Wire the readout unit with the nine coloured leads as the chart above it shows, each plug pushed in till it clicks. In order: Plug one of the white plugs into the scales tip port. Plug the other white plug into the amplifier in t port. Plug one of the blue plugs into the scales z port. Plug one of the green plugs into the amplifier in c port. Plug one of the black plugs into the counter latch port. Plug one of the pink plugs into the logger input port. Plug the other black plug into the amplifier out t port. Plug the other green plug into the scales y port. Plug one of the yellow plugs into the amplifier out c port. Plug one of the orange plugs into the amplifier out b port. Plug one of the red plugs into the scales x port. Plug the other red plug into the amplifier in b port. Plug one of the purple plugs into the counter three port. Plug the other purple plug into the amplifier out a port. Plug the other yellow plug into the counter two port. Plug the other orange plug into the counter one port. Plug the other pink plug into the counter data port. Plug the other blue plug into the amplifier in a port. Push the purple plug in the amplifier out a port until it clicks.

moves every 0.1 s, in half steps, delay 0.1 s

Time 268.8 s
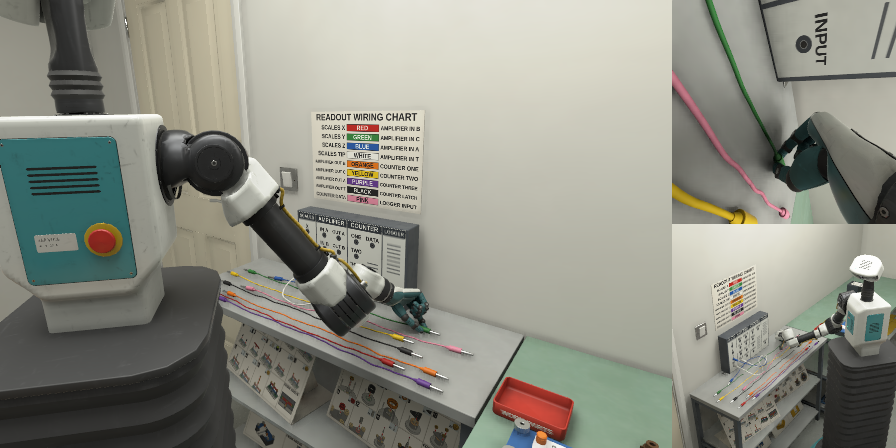C515 R556645500557573462558497581001t514535624i516558626m507544570r490540563l479539556e502586422

R496484498m500500497r500500497l500500498
R486468503498494500500m500500497r500500497l500500498
R475446512498484500500t503514496i500483494m500500497l500500498
R459426519500472500500t504509498i499488496m500500497r500501497l500501498
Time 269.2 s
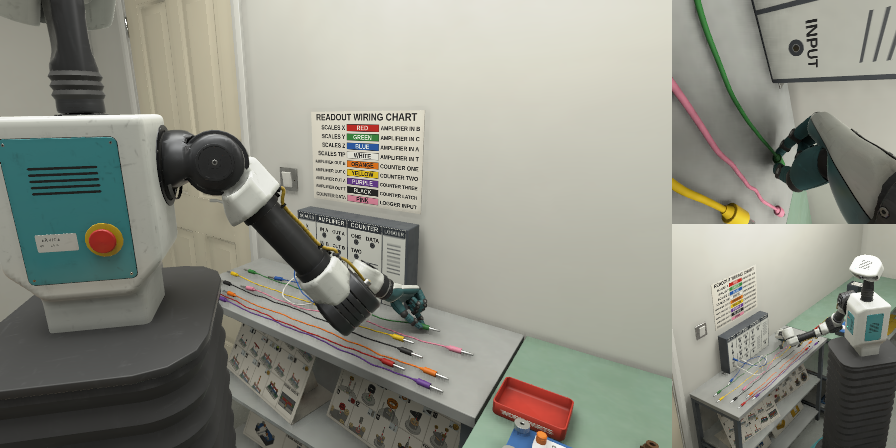C515 R555641500557573463556498583000t513535624i519557626m507544566r490540559l479539553e503585421

R442408528500462500500t504508498i499489497
R424406539498454500500t504510497i501490496m500501498l500501499
R413418548498450500500t502512496i501489496r499501499l500501499
R403440556498448500500t502514495i502487495
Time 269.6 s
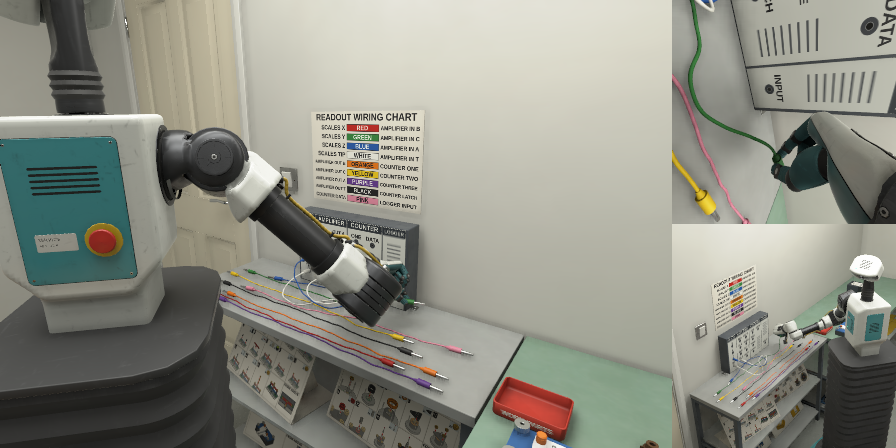C515 R543624507565573479531498595002t516533625i516557626m507544563r490541557l479540552e512577415

R396466565500448500500t502516495i503485495r500502499l500501499
R390482571500450500500t502517494i503483494
R385490576500450500500t502518494i503482493
R385492576500450500500
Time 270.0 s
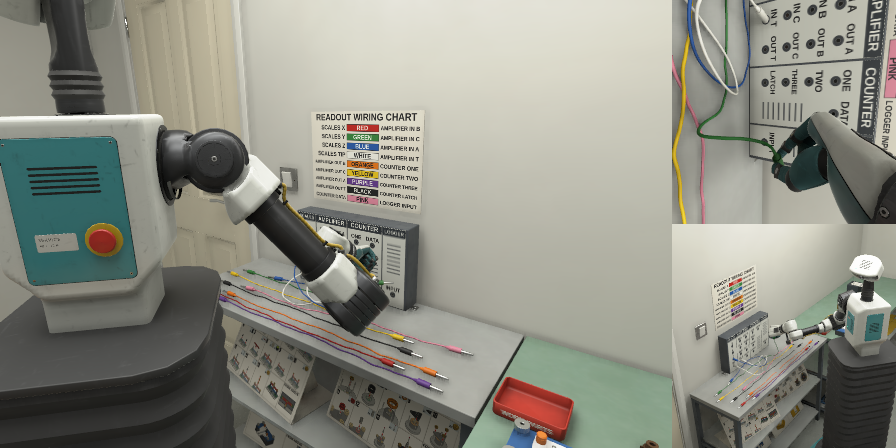C515 R523618520569573503496499600002t516534624i516557626m507545563r490543556l478542551e507582416

R386496573500450502500
R388496573500450502500
R390496573500448500500
R392496573500448500500
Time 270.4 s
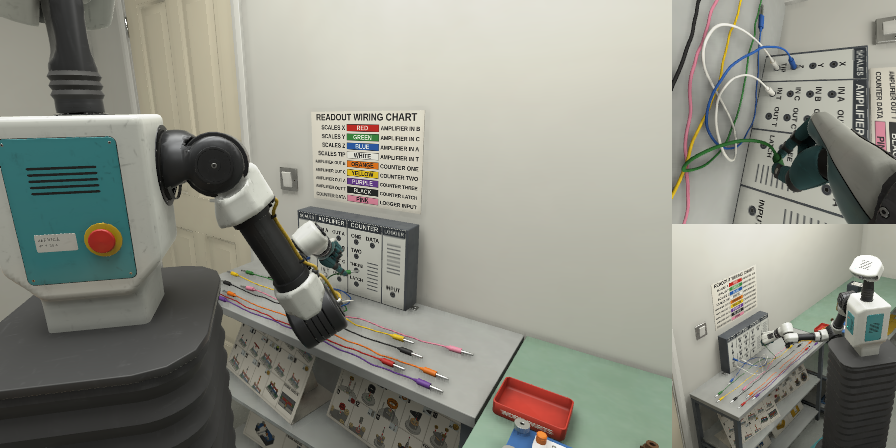C515 R500617536563573526463499593002t515534624i516557626m507545563r490543556l478542551e489593424

R393498575498448500500
R408506572498450502500
R434516566500452502500
R468524556500460502500
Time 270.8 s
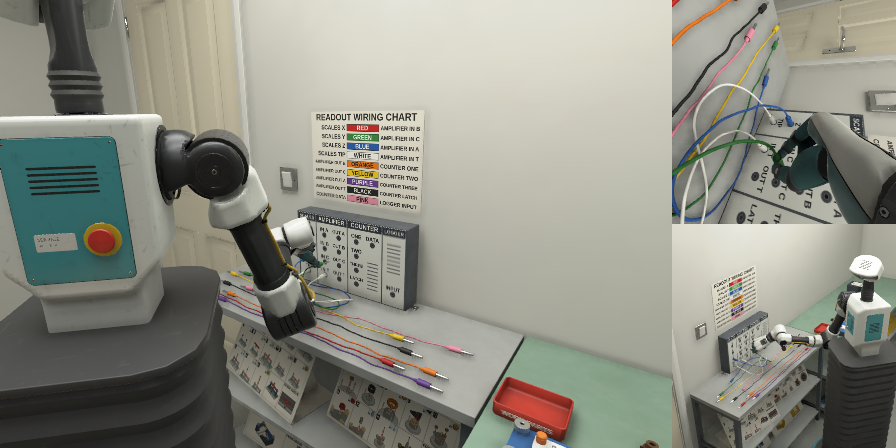C515 R480618552551573546433500574002t515534624i516557626m507545563r490543556l478542551e475597435

R497526544500470500500
R512520527500482500500
R511510511
R502500502500498502500t502515495i503485494
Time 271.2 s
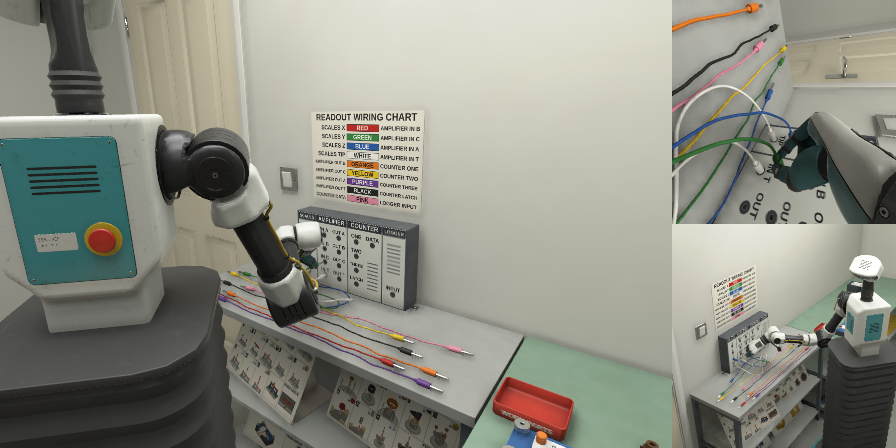C515 R478623561542573555420500561002t515534624i516557626m507545563r490543556l478542551e476594442

Rt501510497i502490497
Rt501509497i501492497
Rl500500501
Ri501491497
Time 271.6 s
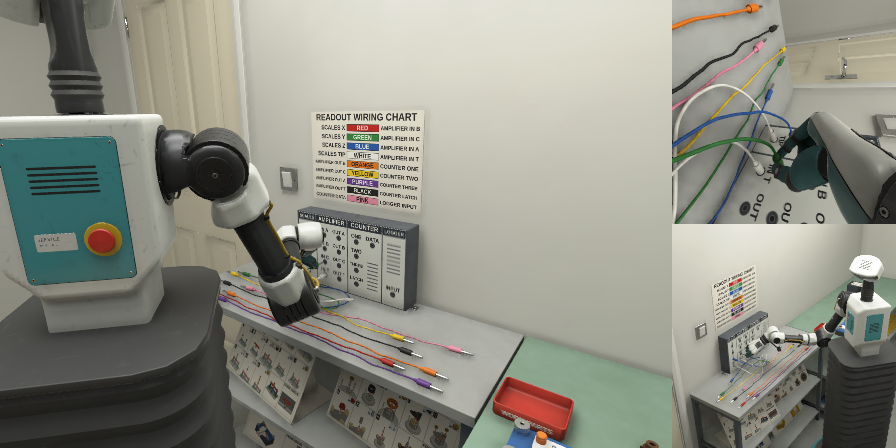C515 R478623561541573555420500560002t515534624i516558626m507545563r490543556l478542551e477594443

R500498496r499500501
hold
hold
hold
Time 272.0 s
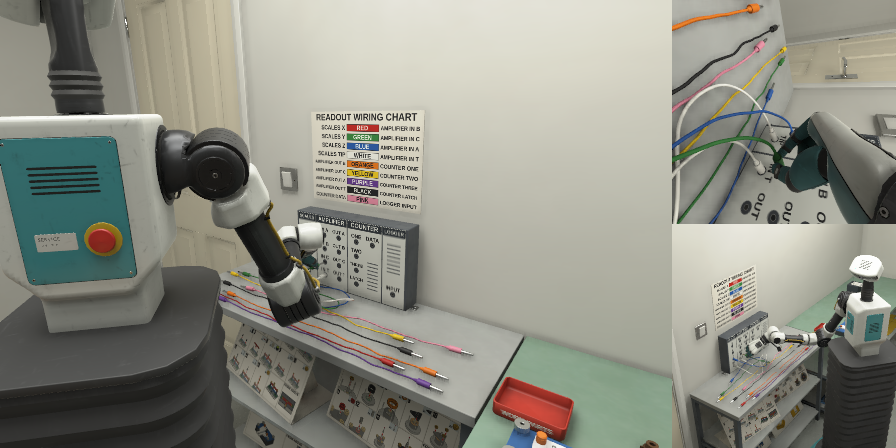C515 R478623561541573555420500560002t515534624i516558626m507545563r490543557l478542551e477594443

R502498502500496498500
R504498506502494498500
R507498510
R505498510
R505496508500498500500
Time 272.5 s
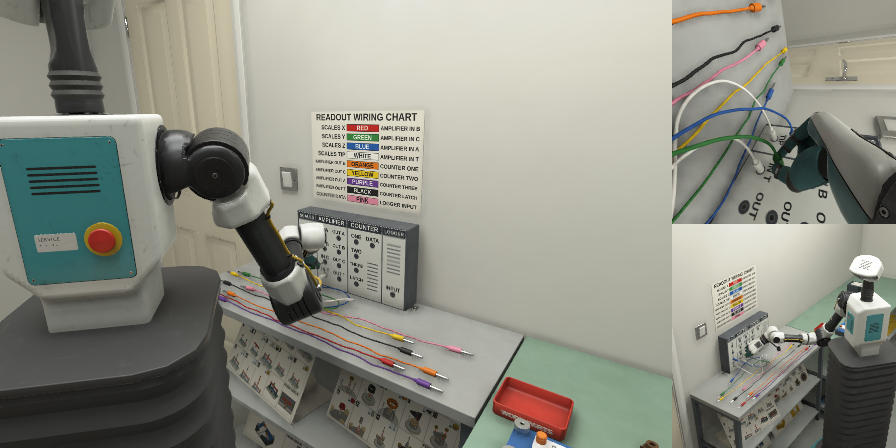C515 R479623562540572556419500558002t515534624i516558626m507545563r489543557l478542552e478593443

R504496506
R504496504
hold
hold
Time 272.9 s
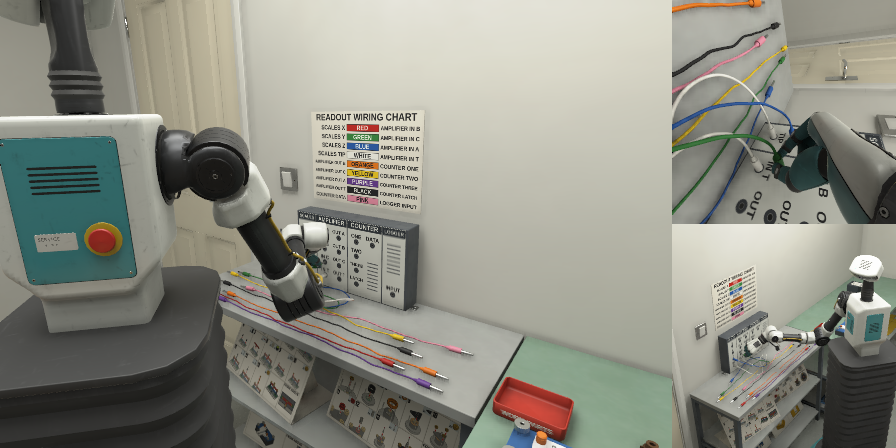C515 R480623564540572556418500558002t515534624i516558626m507545563r489543557l478542552e478592445

R498496498
hold
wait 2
R496496498
hold
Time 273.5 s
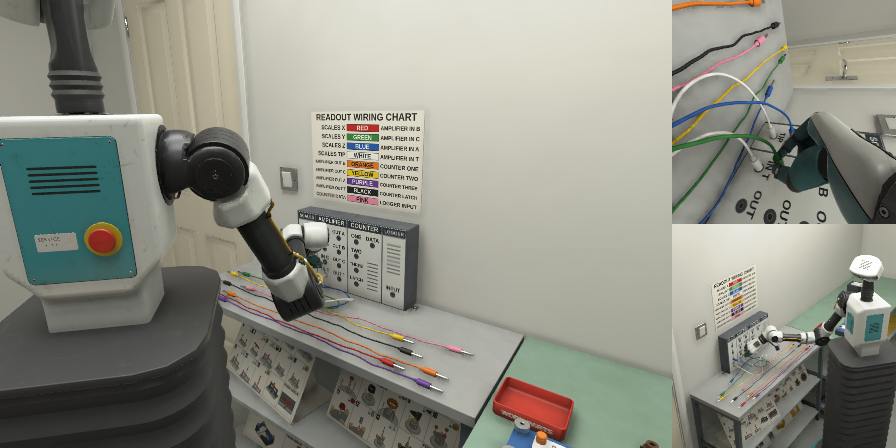C515 R481623564540572556418500558002t515534624i516558626m507545563r489543557l478542552e478592445

hold
hold
R502496502t501512496i502486495
R504496506t501513496r500500499
R507496508t501514496i503485495
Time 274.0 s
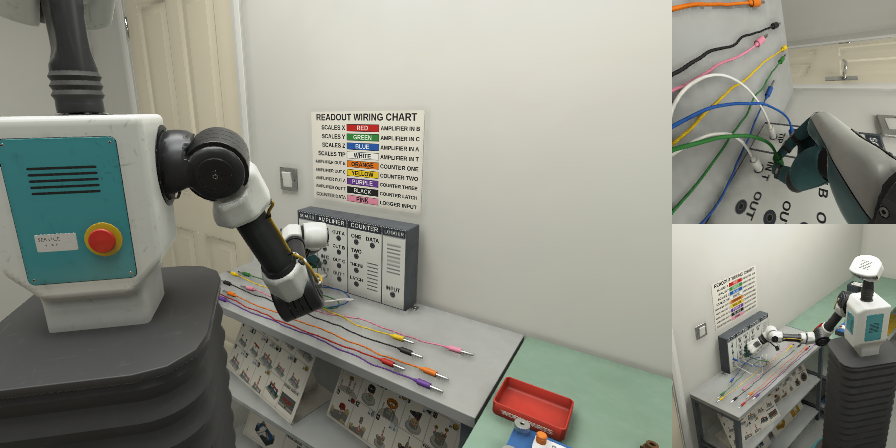C515 R480623564540572556418500558002t515534624i516558626m507545563r489543557l478542552e478592445

R507496508
R507494510t501515495i503484494
R509494511t500518494i502481493
R511496511t500520492i502478491
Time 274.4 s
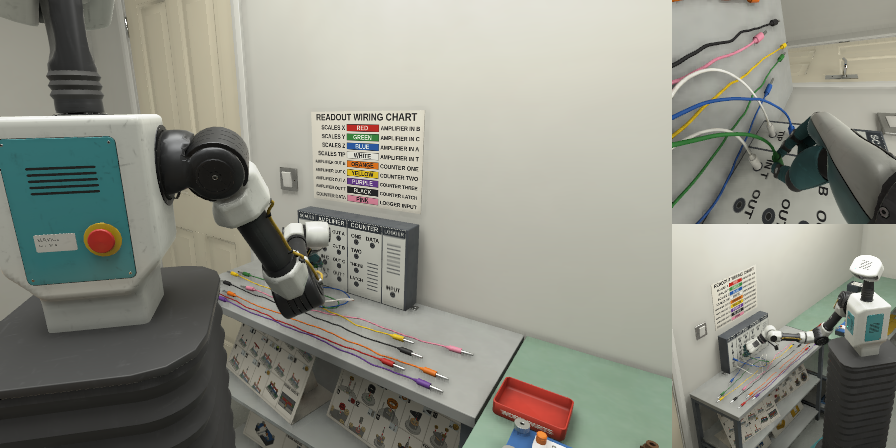C515 R482623565539573556418500558002t516535624i517558626m507545563r490543556l478542551e479591447

R509496511t501523491i504476490l501500499
R509496511t502526489i503474487
R511496513t501527489i500470485
R515496519
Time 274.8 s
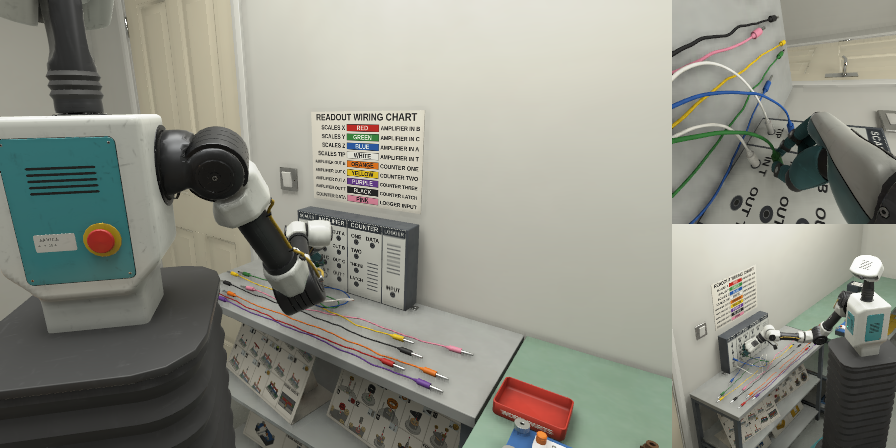C515 R483623567539573556418500558000t516536624i517558626m507545563r490543556l478542551e479590449

R520494525i506471486
R517496521
hold
hold
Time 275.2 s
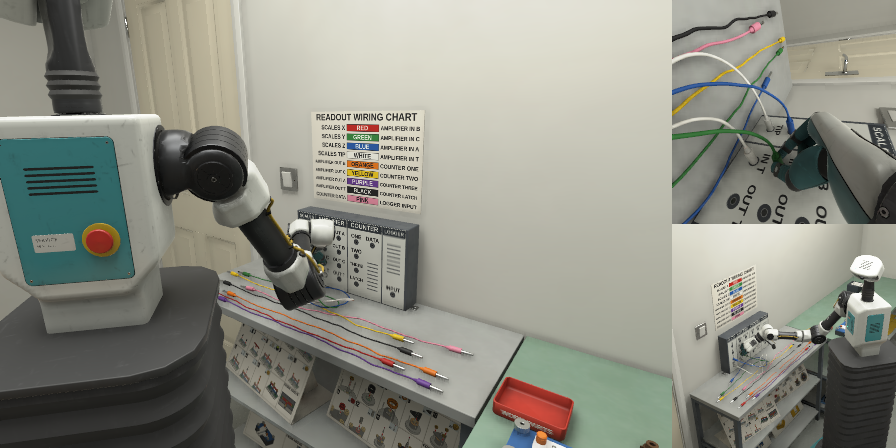C515 R484623569539573556418500557000t517535624i516557626m507545563r490543556l478542551e479589451

hold
R500496502
R494494494
R494496494
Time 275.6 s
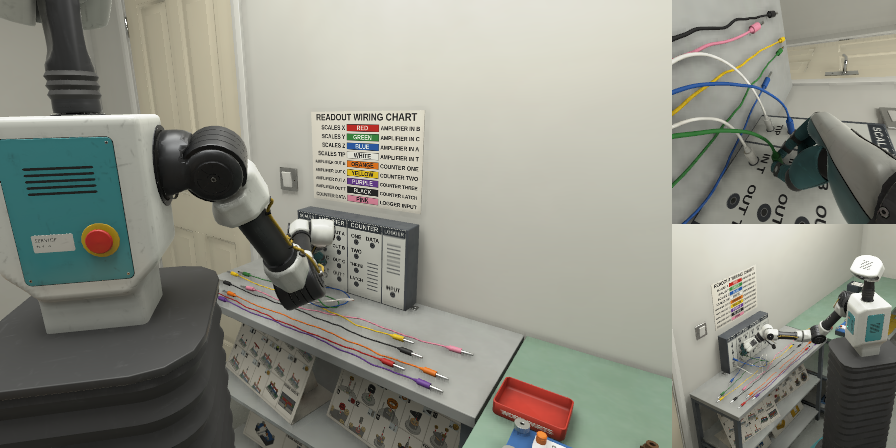C515 R484623569539573556418500557000t517535624i516557626m507545563r490543556l478542551e479589451

hold
Rt502524490i505474488
R496494496t502521491i504476489
Rt502513496i503484494m500501499r500501499
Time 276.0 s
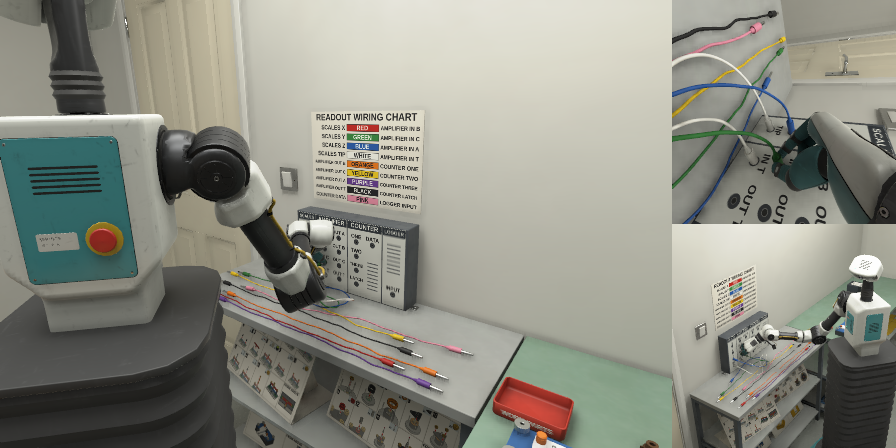C515 R484623569540572556418500558001t516535624i516557626m507545563r490543556l478542551e479590450

Rt501507498i501492497
R496496494t500501500i499500500m500499500r500499500
Rt500499500i499502500m500499501r500499500
R496494494t500497500i499504500
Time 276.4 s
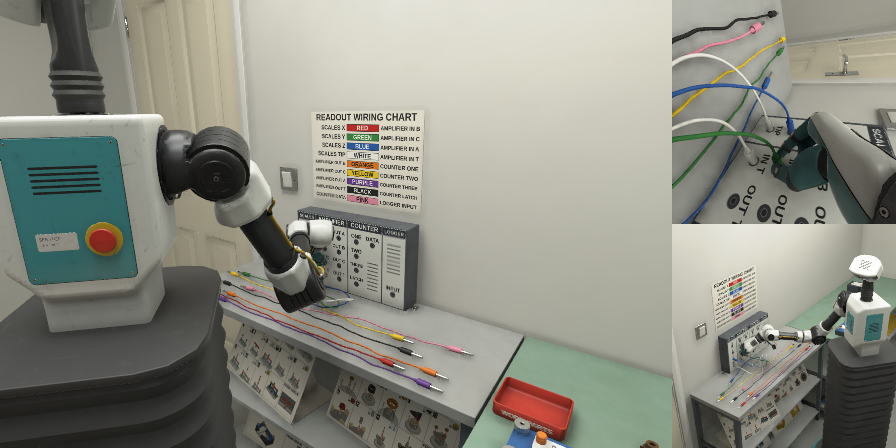C515 R484623568540572556418500558003t516534625i516558626m507545562r490543555l478542550e479590450

R494488494t500493499i499508499m500500502r500499502l500499501
R491480491t500493499m500497504r500499504l500499503
R487468481t499497500i499504500m500499506r500499507l501498506
R480458467i500501500r500499506l500500504
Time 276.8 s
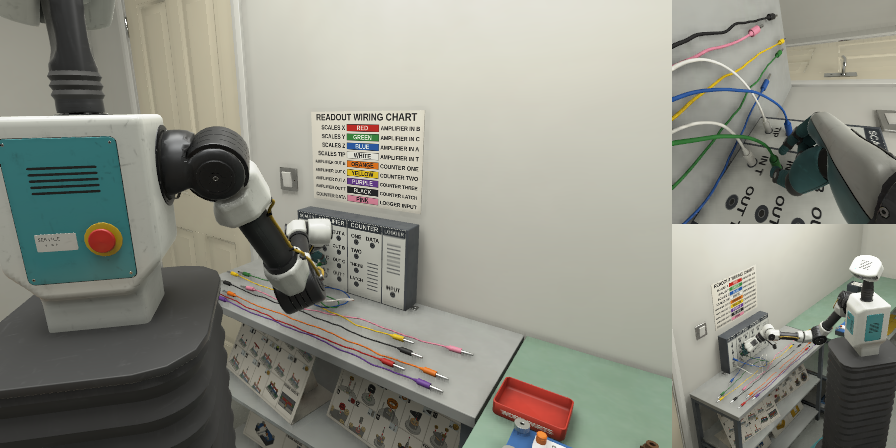C515 R483621568540572556418500558012t516528624i515565626m507544565r490541557l478541552e479590449

R477452449500506500500m500500503r500500504l500499502
R482450433500514500500t500501500m500500502r500500502l500500502
R501462416502524498500t500501500i500499500m500500502r500500502
R526478404502538498500m500500502r500500502
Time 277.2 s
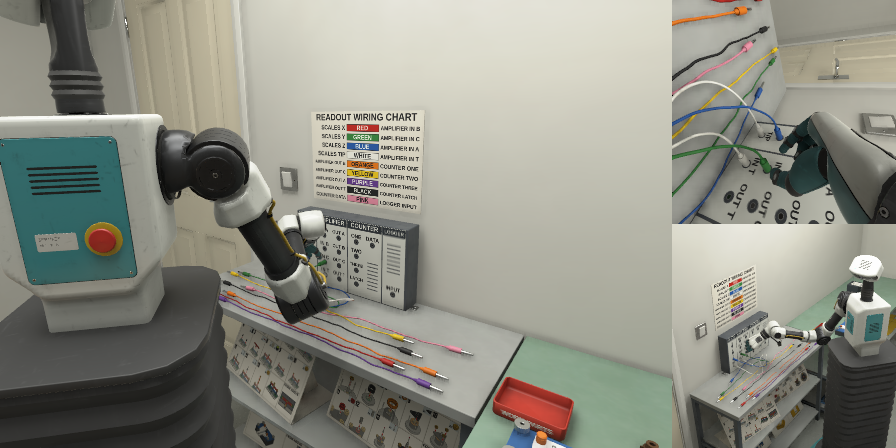C515 R479613558542572555421500561012t515527624i515566626m507543570r490541564l478540556e481593441

R547494397500548498500m500500502l500500502
R561504394500554498500m499500502r500500501
R567508395502558498500m499500502
R569510395502560498500m500501502l501500501
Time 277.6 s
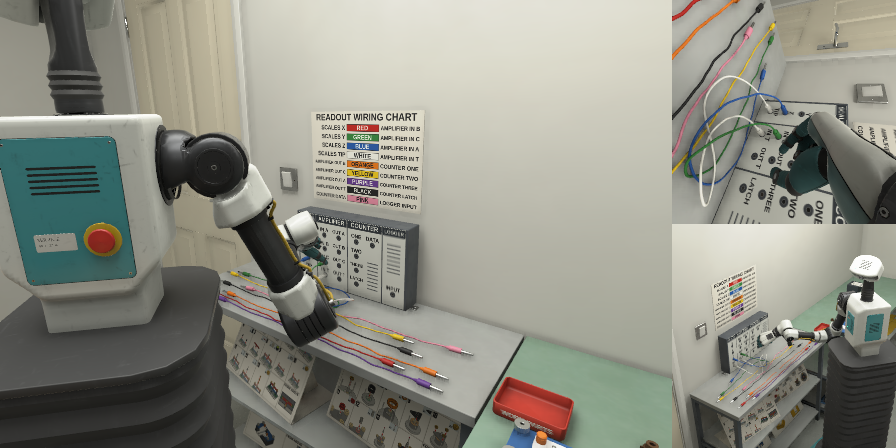C515 R488611538557572540442500581011t515528624i515565626m507543572r490541565l478540559e486595424

R572510399500558496500
R574510401500558496500m500501501
R578512405500560496500
R580512405500560498500
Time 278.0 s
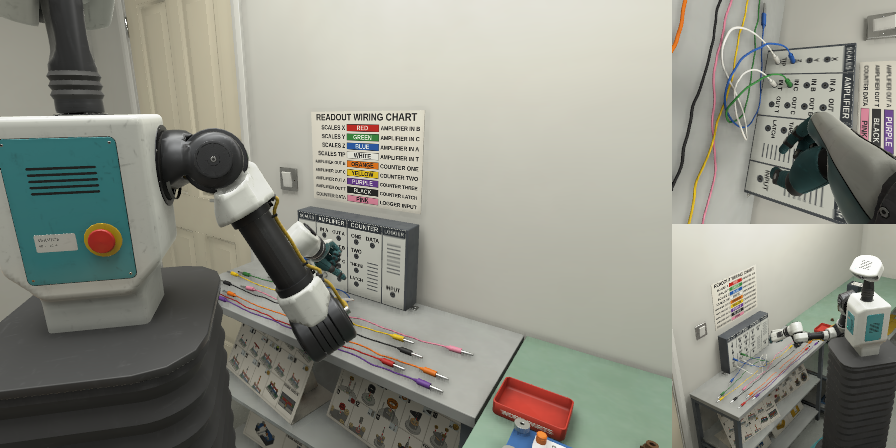C515 R503613516569571516478499598011t515528624i515565626m507543574r490541566l479540559e494591410

R580512409500560498500
R580512411500558496500
R577518415500556498500
R573526421500550498500
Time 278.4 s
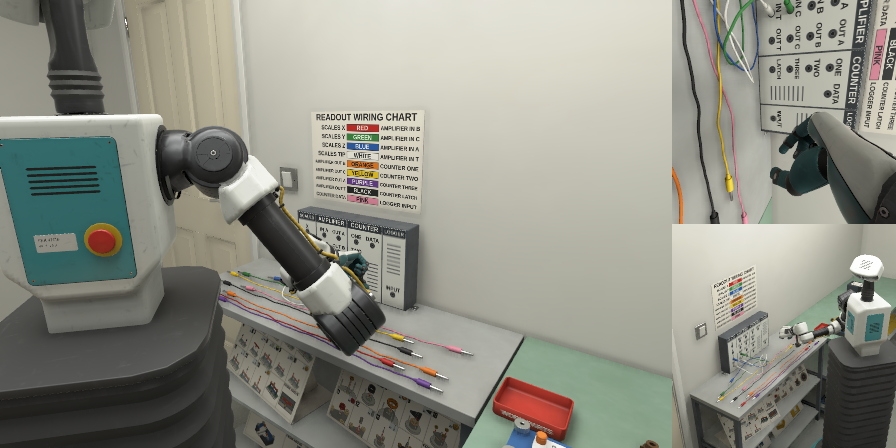C515 R519616497570570488518498598012t515528624i515565626m506544574r490541566l479540559e506582403

R566536432500544500500
R558548442500536502500
R551554451500532504500
R547558455500528504500
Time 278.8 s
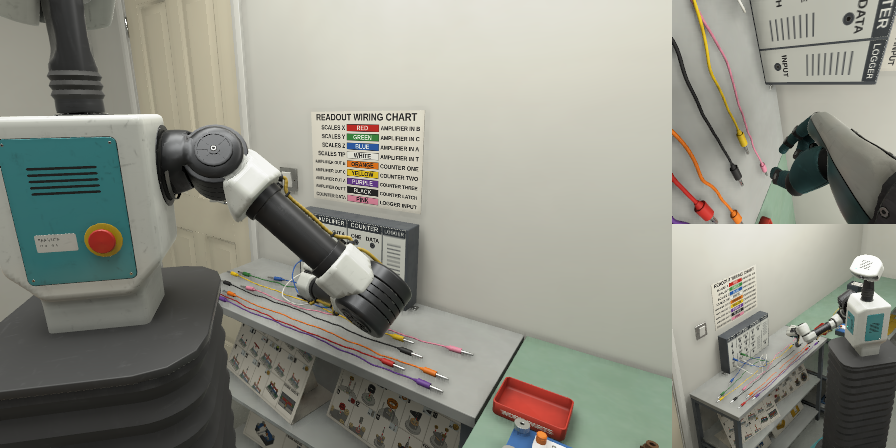C515 R533623481563571468547498588012t515528624i515565626m506544574r490541566l479540559e515572400

R536546466502522504500
R519524481
hold
hold
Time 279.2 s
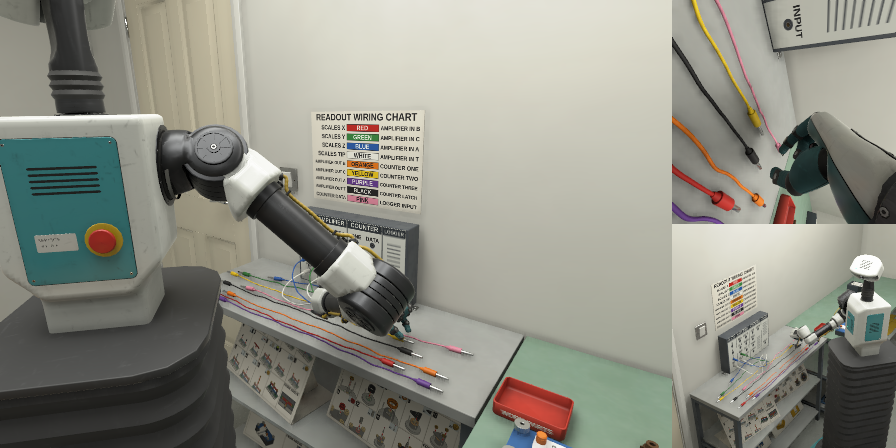C515 R540633474555573460560498580012t515528624i515565626m506544574r490541566l479540559e515571399

R496496502
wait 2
R498498502
R498498504
R496498504
hold
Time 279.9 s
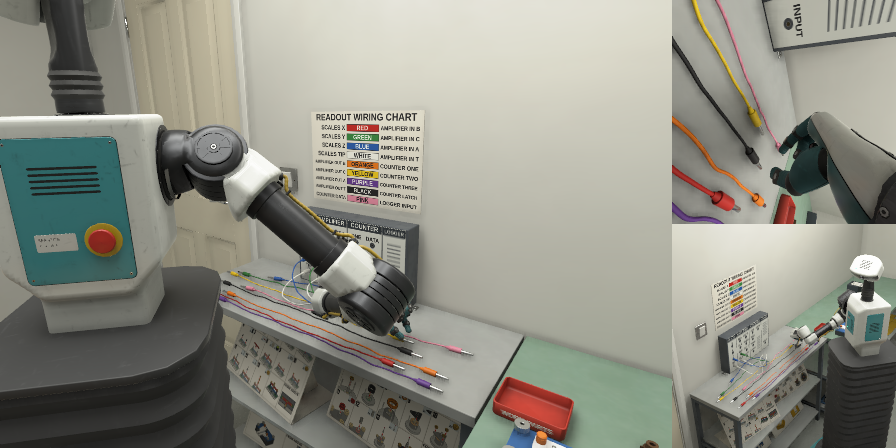C515 R540633474555573460560498580012t515528624i515565626m506544574r490541566l479540559e515571399

hold
hold
R500524502t500502500i500499500
R500550500
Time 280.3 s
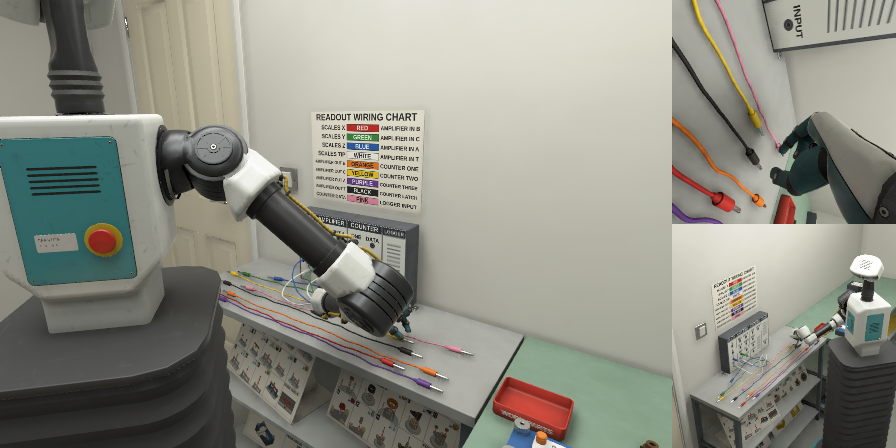C515 R540633474555573460560498580011t515528624i515565626m506544574r490541566l479540559e515572399

R498554500
R498540500
R498528502
R498520500500500500500
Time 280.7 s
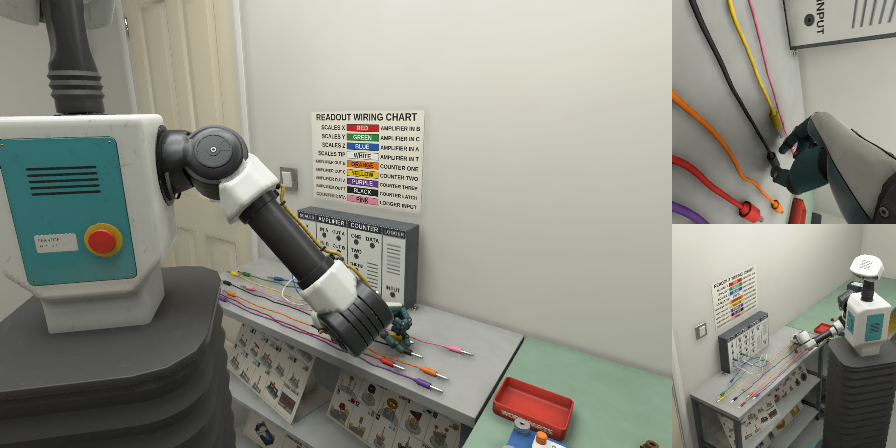C515 R540643474555573460560499580009t515530624i516565626m506544574r490541566l479540559e507580398

R498510502
hold
R498502500i500499500
hold
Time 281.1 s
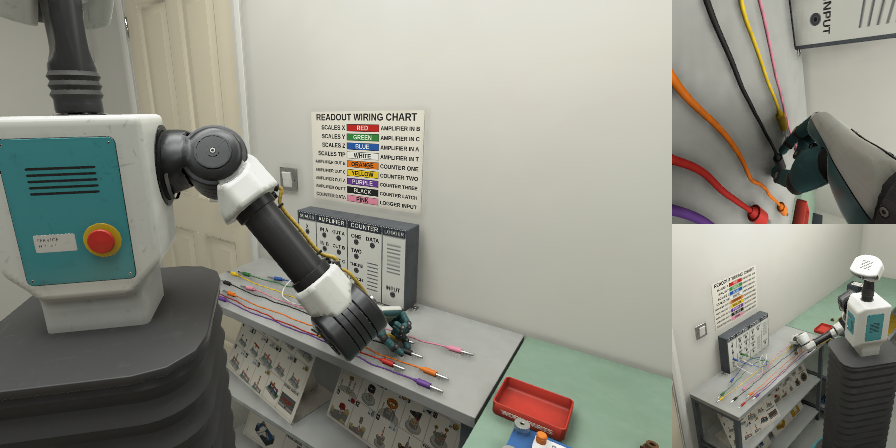C515 R540645474555573460560498580009t514530624i515564626m506544574r490541566l479540559e504582399

hold
Rt502505500i501494500
Rt501505500
Rt501506500i501493500
Rt501505500i501491499
Rt501505500i501490499
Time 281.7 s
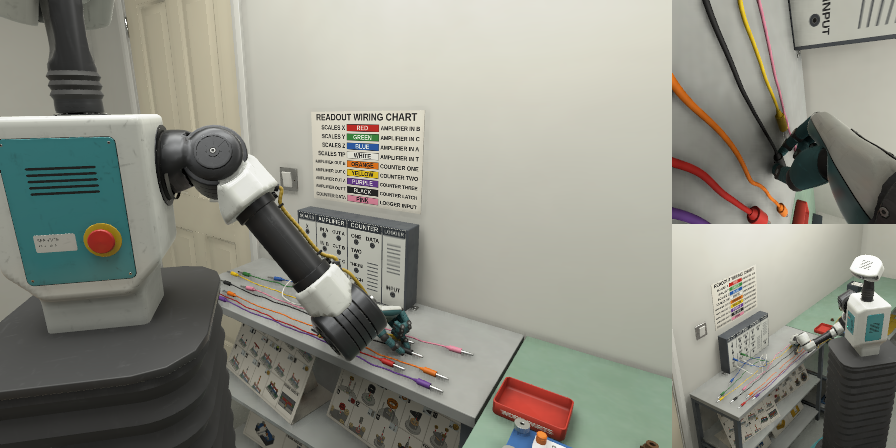C515 R540645475556573460560498580004t514534625i515562627m506544574r490541566l479540559e504582399

Rt501501499i501492498
Rt501508497i502488496m500500499r500500499l500500499
Rt502514495i503482493m500500497r500500497l500500497
Rt502518493i504478491
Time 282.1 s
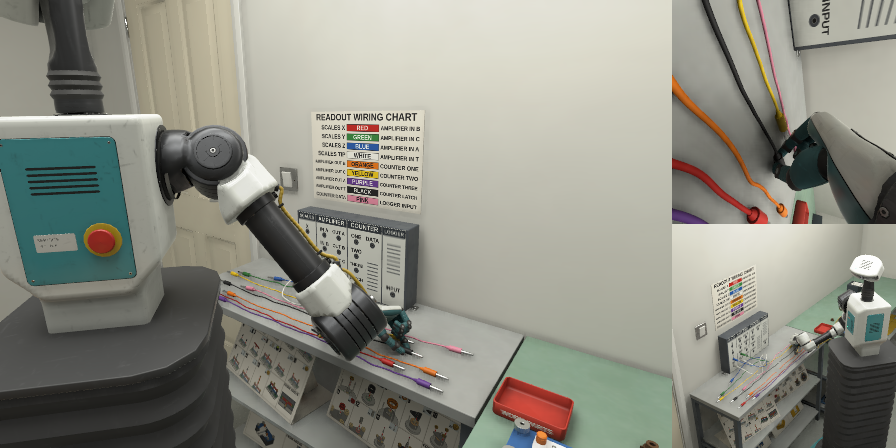C515 R540645475556573460560498580002t514535624i515560627m506544574r490541565l479540559e504582399

Rt502517494m500500497r500500497
Ri504479492m500500497r500500497l501501498
Rm500500497l501501498
R496496496m500500497r500500497l501501498
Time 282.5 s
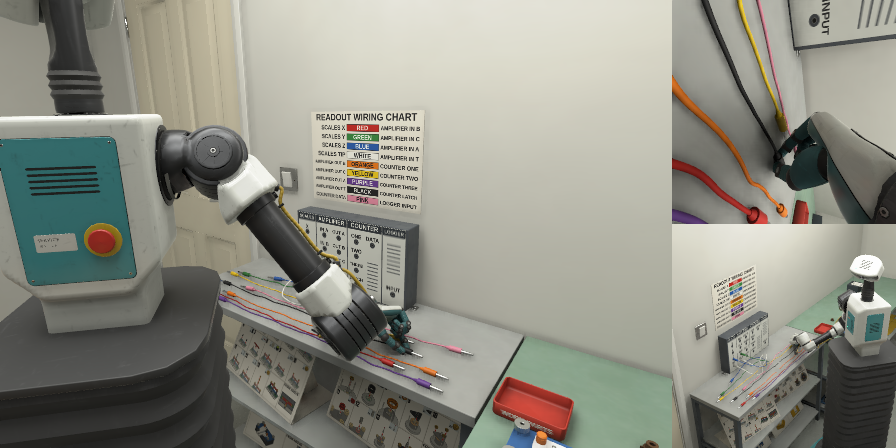C515 R540645475556573460560498580000t514536624i516559626m506544570r490541561l479540556e504582399

R496486498m500500497l500500498
R493468508498494500500m500500497r500501497l500500498
R488446525498484500500t503515495i501483493m500500497l500500498
R481428543500472500500t503510497i500488496m500500497r500501498l500501498
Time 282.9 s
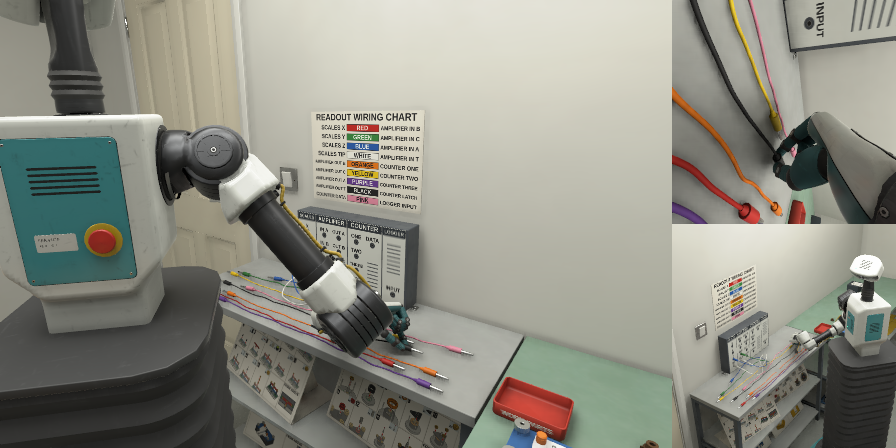C515 R540641476557573461558498582000t514536624i518558627m506544566r490541558l479541553e506580398

R474412562500460500500t503508498i499490497
R465414574498450500500m500501498r499501499
R455428581498446500500m500501499
R445456582498442500500m500501500
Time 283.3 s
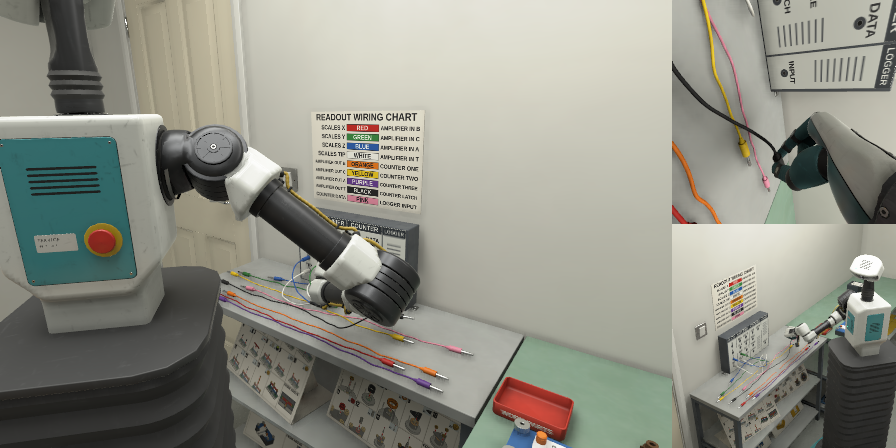C515 R534625488565573479532499595002t515535625i516559627m506545563r490542557l478542552e518569401

R437482582500442500500t502511496i502488496r500501499
R433502582500440500500t502513496i502487496
R431512583500440500500t502515495i503485495
R431518583500438500500t502516495i503483494m500500499
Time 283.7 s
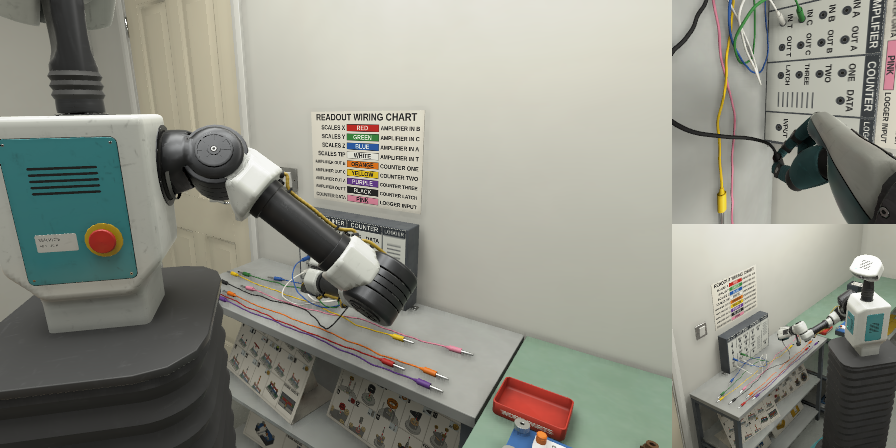C515 R523622506569573506492500600002t515535624i516558626m506545563r490543556l478542551e517570404

R431520583500438502500t502518494i503482493
R433520582500438502500t502519493i502481492
R435520582500438502500
R447526580500440500500t502518494
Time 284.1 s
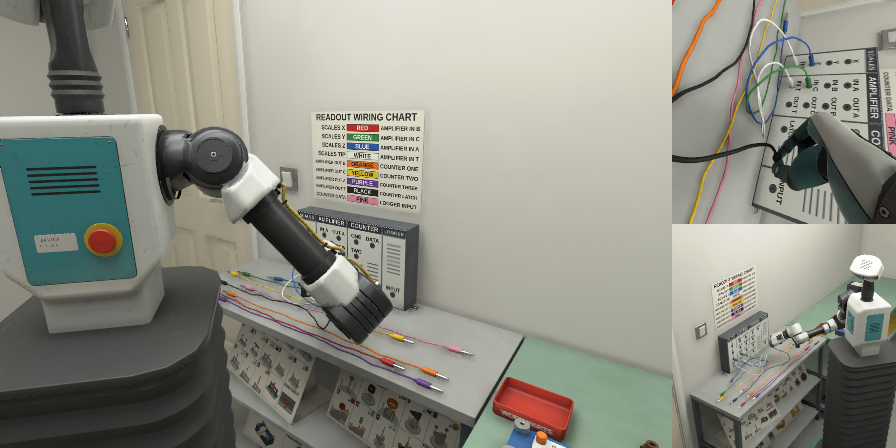C515 R509626523560573533451501587001t515535624i516558626m506545562r490543556l478542551e508581408

R465532574500444500500
R486536563500454502500
R505532550500468502500
R512522531500480502500
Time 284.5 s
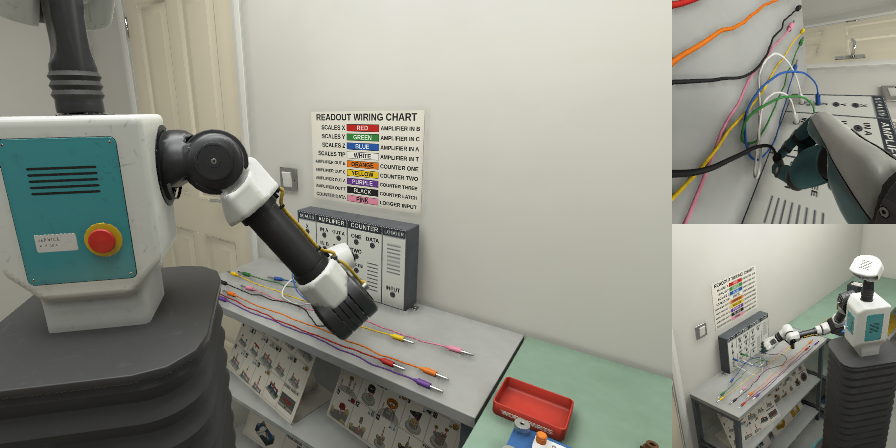C515 R503633538545573552424501565002t515535625i516557626m506545562r490543556l478542551e503585419

R507508514
Rt502516495i503485495l500500499
Rt502511497i502490497
Rt501510497i501492498
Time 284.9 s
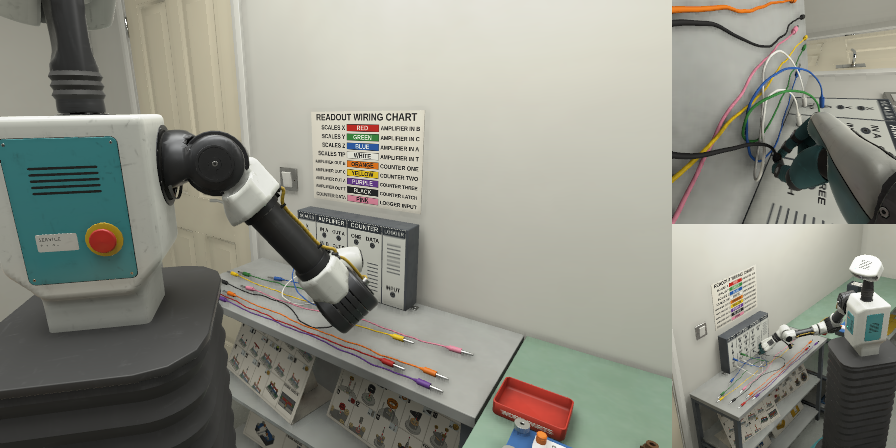C515 R504635541541573554420500560002t515535625i516558626m506545562r490543556l478542551e503585423

Ri501491497m500500501
Ri501490497l500500501
hold
R500498498
hold
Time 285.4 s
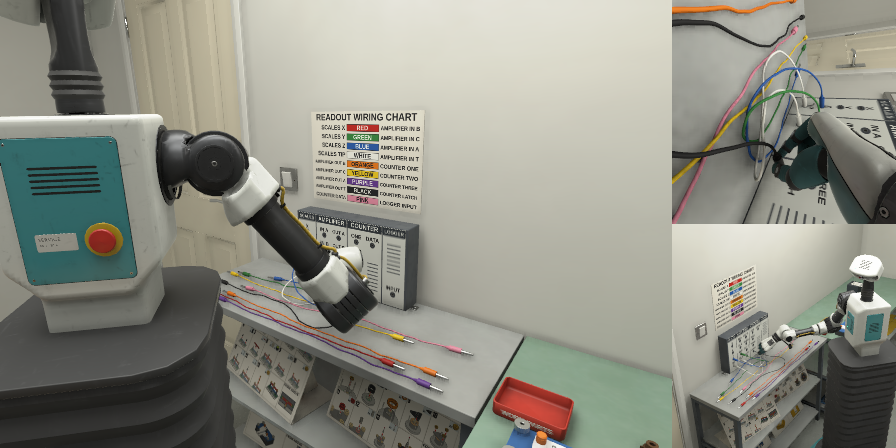C515 R504635541541573554420500560002t515535625i516559626m506545563r490543556l478542551e503585423

hold
hold
R500498504502500498500
R505498508502498498500
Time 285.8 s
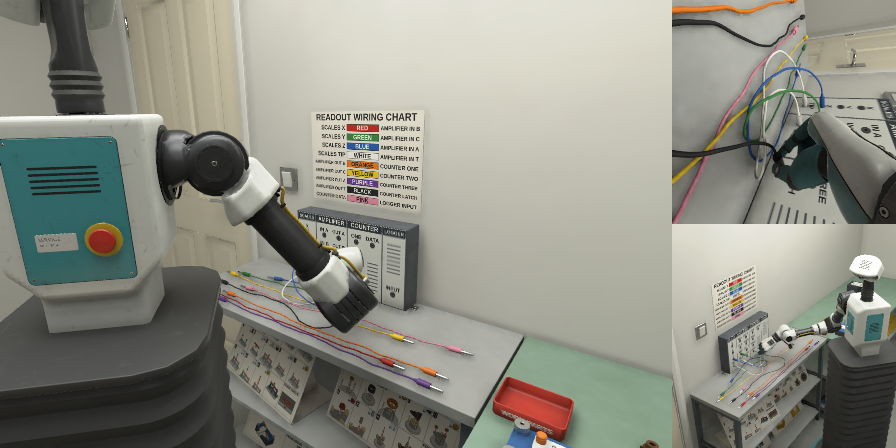C515 R504635541541573554420500560002t515535625i516559626m506545563r490543556l478542551e503585423

R505498510
R507498510
R505498510
R505496508
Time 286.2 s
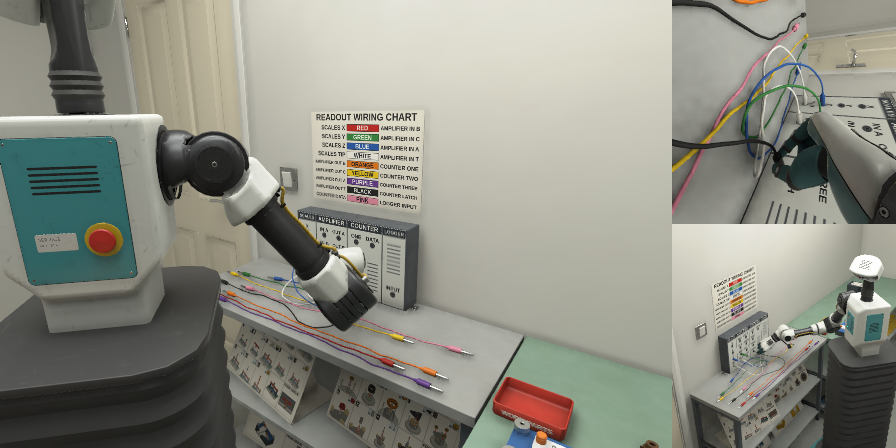C515 R506635543541572555420500560002t515535625i516559626m506545563r490543556l478542551e503585425

R502496504
hold
R498496500502500500500
hold
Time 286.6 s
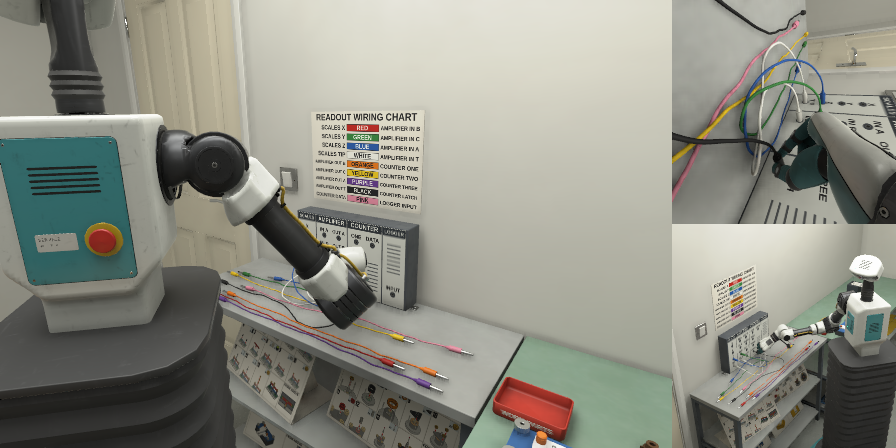C515 R507635544541572555420500560002t515535625i516559626m506545563r490543556l478542551e503584426

hold
R498498498
R498498500t502513495i503486495l501500500
R500498502502500498500t502514495i503485495
R502498506
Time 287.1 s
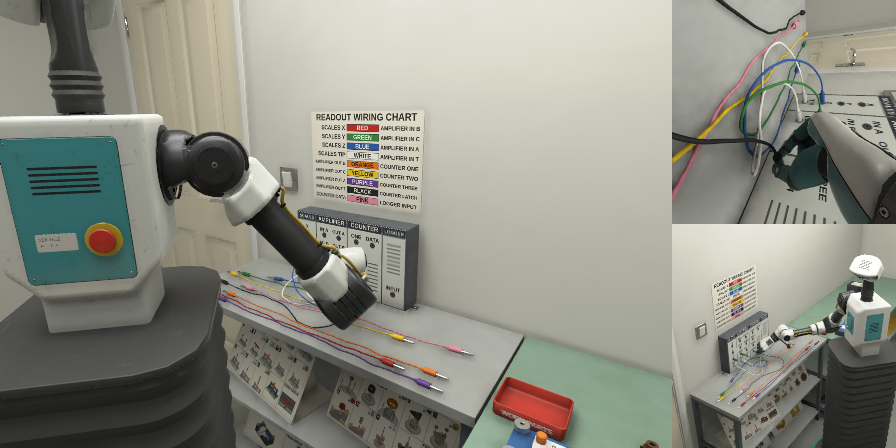C515 R507635544541572556420500560002t515535624i516559626m506545563r490543556l478542551e503584426

R505498508502500498500m500500499
R505496510
R507496512t502516495i502484494
R509496513t501519493i502481492
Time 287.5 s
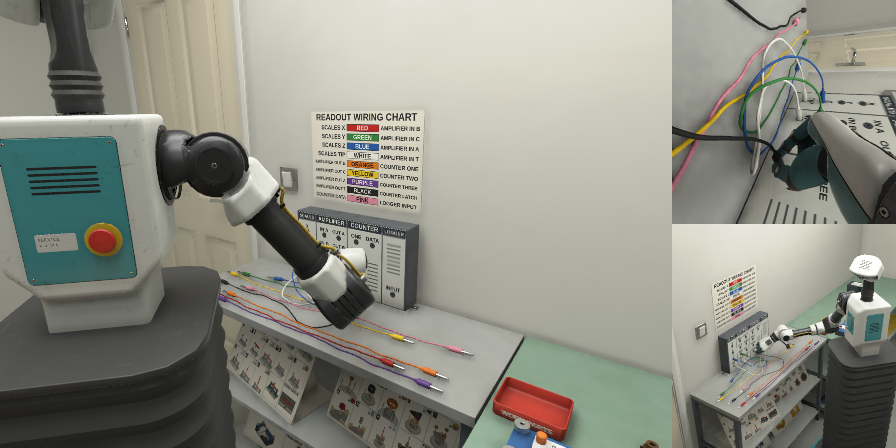C515 R508635545542571557420500559002t516535624i517558626m506545563r490543556l478542551e502585427

R511496513t501521492i502478491
R509496511t502524490i503476489
R511496511t502526489i502473488
R511500515t501528488i498470485
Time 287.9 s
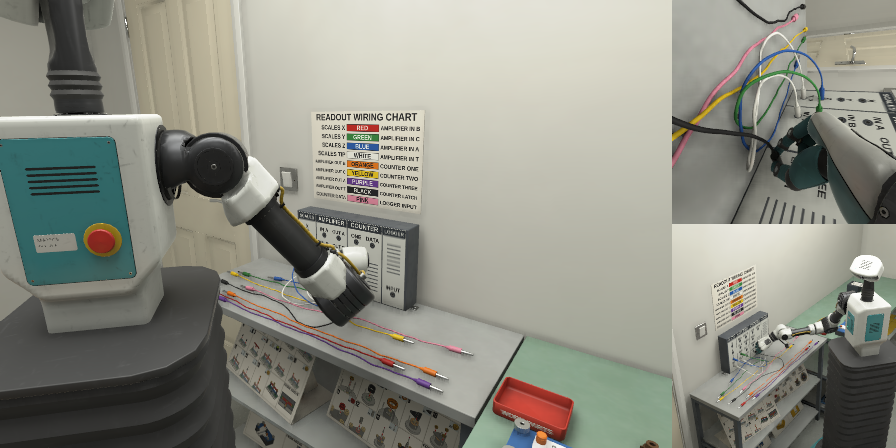C515 R509635547542571557420500560000t518536624i524558627m506545562r490543556l478542551e502584429

R518498523i502470485
R518496525i505471486
R513496517
hold
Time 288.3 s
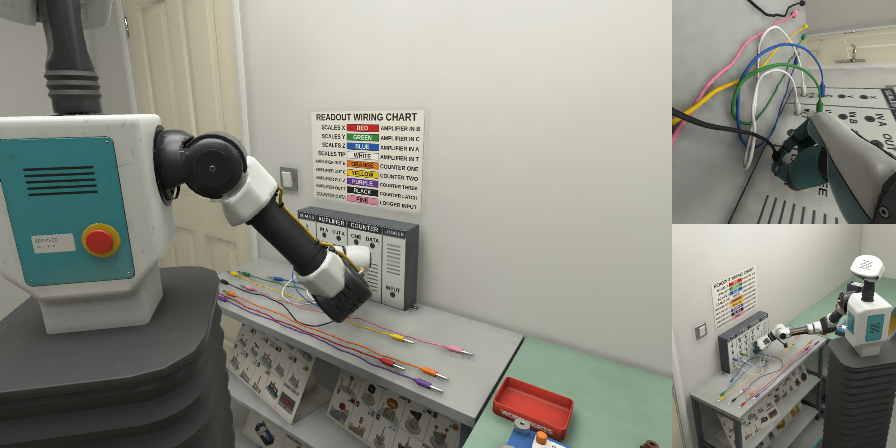C515 R511635549541571557419500559000t517536624i516558626m506545562r490543556l478542551e502584432

Rt502527488i506470485
hold
R507496508
R500496502
R496496496
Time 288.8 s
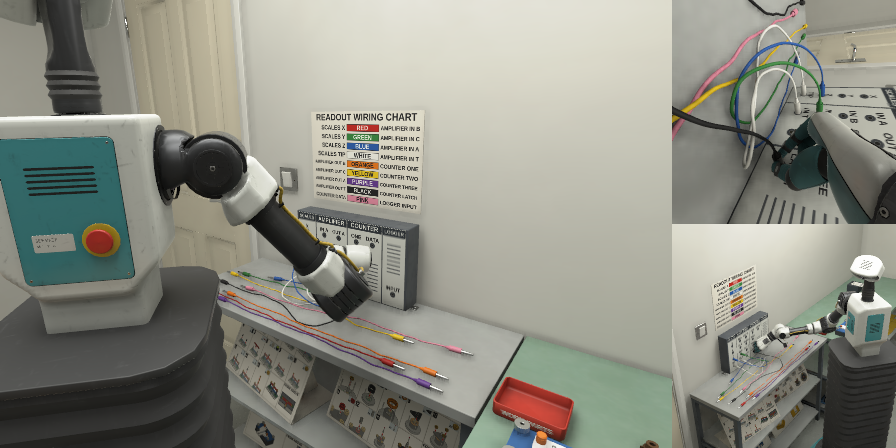C515 R511635549541571556419500559000t516536624i516558626m506545562r490543556l478542551e502584432

R494496496
R496496496
hold
Rt502521492i504477490l500500499
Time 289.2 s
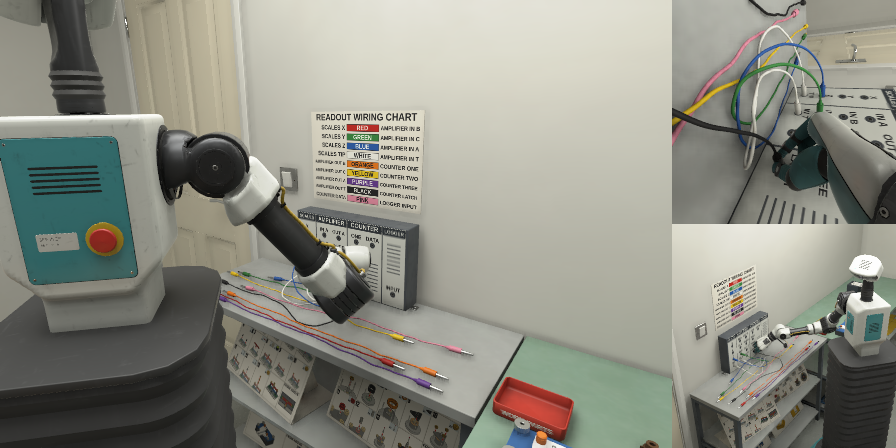C515 R510635549542571557420500559000t515536624i516558626m506545562r490543556l478542551e502584431

Rt503523491i505475489
Rt502512496i502487495l500501500
R496496496t500501500i499500500l500500501
Rt500498500i500502500
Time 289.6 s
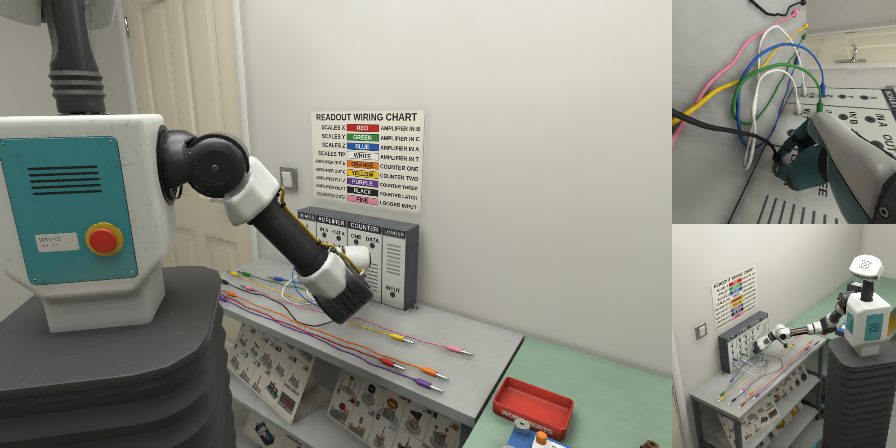C515 R510635549542571557420500559001t515535624i516558626m506545562r490543556l478542550e502584431

R496494496t500496500i499504500
R496490494t501491499i499510499m500500502r500499502l501499502
R493482492t501484499i499516499m500497504r500500504
R491472489t500488500i500512499m500500505r500499503l501498505
